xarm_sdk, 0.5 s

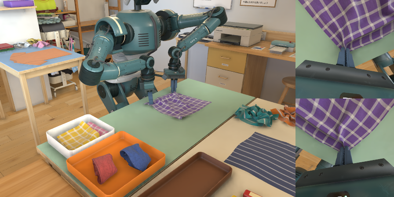R 258 -147 16, 6 9 -99, 71 -71 -2, 2. L 260 36 19, 6 -8 -99, -67 -74 2, 3. Base. Camera 1028 -982 565, -62 66 -42, 73 69 -1
right.set_servo_cartesian([258.2, -147.4, 16.4, -178.8, -6.0, 45.0])
right.set_gripper_position(19)
left.set_servo_cartesian([259.5, 35.6, 18.5, 179.0, -6.0, -42.3])
left.set_gripper_position(20)
base.move(0.0, 0.0, 0.0)

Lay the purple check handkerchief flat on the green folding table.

right.set_servo_cartesian([252.1, -141.6, 16.8, -179.4, -4.5, 45.4])
right.set_gripper_position(24)
left.set_servo_cartesian([253.4, 43.9, 18.1, 179.4, -4.4, -42.4])
left.set_gripper_position(35)
base.move(0.1, -0.1, 0.0)
